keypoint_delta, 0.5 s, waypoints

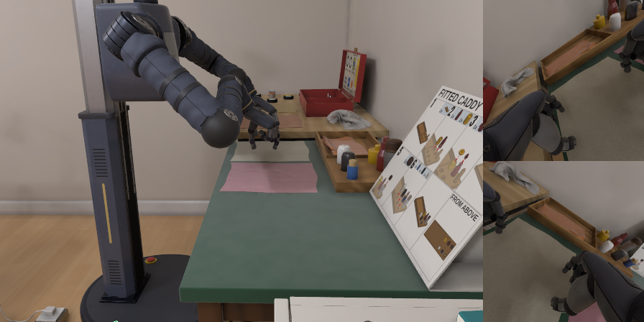R 64 357 1332, 0 99 12, 100 1 -7, 33, tips 15 14 125, 15 80 126, 6 44 74, -10 40 66, -21 39 59. L 77 357 1514, -2 99 -12, -100 -1 7, 34, tips 15 -13 125, 15 -80 125, 6 -44 75, -10 -40 66, -21 -39 59. Base. Camera 1150, -1 29 96, 100 3 0

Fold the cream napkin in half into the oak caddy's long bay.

R500526499504499500495499501t500500500i500499500m500500500r500500500l500500500 L499525499506501500497501500t500500500i500500500m500500500r500500501l500500501 B500500500
